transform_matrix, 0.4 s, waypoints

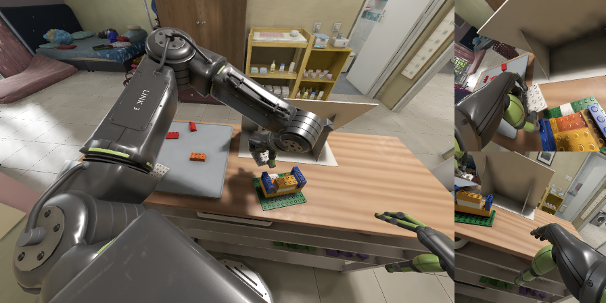R 392 -242 72, 15 39 -91, 91 31 28, 96, tips 15 -12 123, 21 106 124, 4 106 125, -13 107 122, -28 104 102. L 437 127 122, 0 0 -100, -59 -81 -1, 33, tips 15 -14 111, 16 -79 109, 6 -45 63, -10 -43 56, -22 -41 51. Base. Head 33 47. Camera 88 43 509, 57 38 -73, 55 -84 0
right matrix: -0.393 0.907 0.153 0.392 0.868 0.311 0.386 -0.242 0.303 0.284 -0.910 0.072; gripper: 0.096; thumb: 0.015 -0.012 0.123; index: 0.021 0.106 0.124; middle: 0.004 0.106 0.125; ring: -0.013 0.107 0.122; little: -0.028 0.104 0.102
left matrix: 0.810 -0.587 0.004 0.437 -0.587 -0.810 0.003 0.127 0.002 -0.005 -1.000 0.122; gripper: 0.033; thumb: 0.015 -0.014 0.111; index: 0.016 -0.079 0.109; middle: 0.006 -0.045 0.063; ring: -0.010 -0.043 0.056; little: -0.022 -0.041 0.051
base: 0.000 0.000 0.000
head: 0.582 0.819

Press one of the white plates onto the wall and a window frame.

right matrix: -0.393 0.907 0.153 0.392 0.868 0.312 0.386 -0.243 0.302 0.285 -0.910 0.071
left matrix: 0.712 -0.703 0.006 0.446 -0.703 -0.711 0.004 0.029 0.001 -0.007 -1.000 0.121; gripper: 0.017; thumb: 0.017 -0.033 0.106; index: 0.018 -0.063 0.104; ring: -0.010 -0.044 0.055; little: -0.021 -0.041 0.051
